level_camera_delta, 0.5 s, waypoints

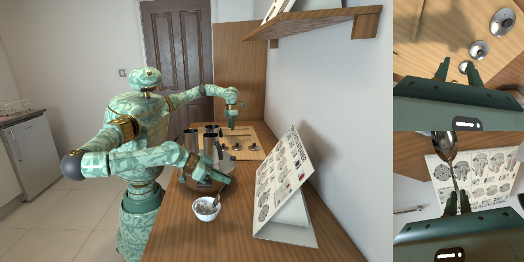R 80 406 638, 87 50 -3, 3 0 100, 10. L 195 440 1283, 0 100 0, 21 0 -98, 40. Base. Camera 1388, -2 33 94, 100 6 0

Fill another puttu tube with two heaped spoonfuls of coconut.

R505545490501501526490 L500500499500500500500 B500501500
